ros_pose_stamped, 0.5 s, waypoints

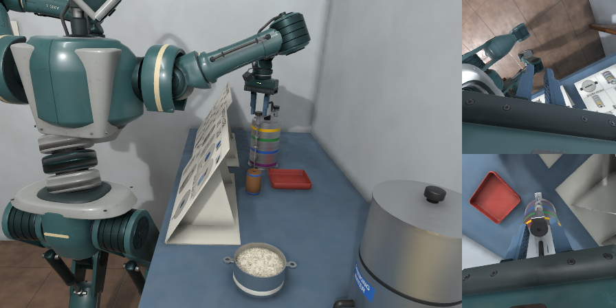R 381 -440 234, 0 1 -100, 34 94 1, 34. L 281 110 321, -1 0 -100, 80 -59 -1, 18. Base. Camera -748 -479 521, 92 11 -38, 14 -99 5
right_pose: {position: {x: 0.3814, y: -0.4396, z: 0.2342}, orientation: {x: 0.173, y: 0.985, z: 0.006, w: 0.001}}
right_gripper: {position: 0.0341}
left_pose: {position: {x: 0.2811, y: 0.1097, z: 0.3210}, orientation: {x: -0.893, y: -0.450, z: 0.002, w: 0.003}}
left_gripper: {position: 0.0178}
base: {forward: 0.0000, left: 0.0000, turn_left: 0.000}

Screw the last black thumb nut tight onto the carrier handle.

right_pose: {position: {x: 0.3811, y: -0.4393, z: 0.2340}, orientation: {x: -0.376, y: 0.927, z: 0.005, w: 0.004}}
left_pose: {position: {x: 0.2811, y: 0.1099, z: 0.3210}, orientation: {x: -0.893, y: -0.450, z: 0.002, w: 0.003}}
base: {forward: -0.0002, left: 0.0000, turn_left: 0.000}
